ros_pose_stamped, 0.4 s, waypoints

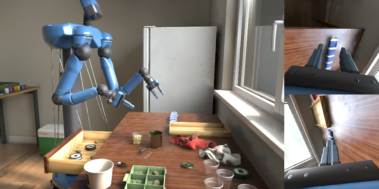R 407 -215 878, 88 1 -47, -47 0 -88, 0. L 553 143 896, 58 0 -81, 81 -1 58, 44. Base. Camera 725 -1664 1215, -17 97 -17, 99 17 0
right_pose: {position: {x: 0.4066, y: -0.2155, z: 0.8782}, orientation: {x: -0.609, y: 0.604, z: -0.359, w: 0.367}}
right_gripper: {position: 0.0000}
left_pose: {position: {x: 0.5533, y: 0.1433, z: 0.8955}, orientation: {x: 0.676, y: 0.670, z: 0.217, w: 0.217}}
left_gripper: {position: 0.0443}
base: {forward: 0.0000, left: 0.0000, turn_left: 0.000}

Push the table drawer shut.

right_pose: {position: {x: 0.4034, y: -0.2158, z: 0.8796}, orientation: {x: -0.609, y: 0.603, z: -0.360, w: 0.369}}
right_gripper: {position: 0.0027}
left_pose: {position: {x: 0.5494, y: 0.1433, z: 0.8981}, orientation: {x: 0.675, y: 0.670, z: 0.219, w: 0.219}}
base: {forward: -0.0874, left: 0.0000, turn_left: -0.002}
